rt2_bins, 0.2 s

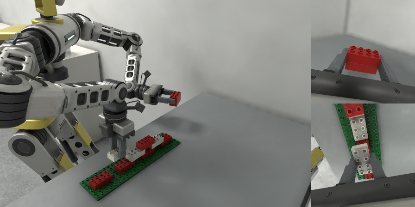R 302 -279 82, 0 0 -100, 74 -67 0, 30. L 503 25 125, 94 -35 0, -35 -94 0, 63. Base. Camera 410 -897 570, 1 89 -46, 100 -1 1

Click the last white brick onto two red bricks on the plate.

0 118 114 114 129 128 124 207 128 128 128 128 128 128 132 128 128 128
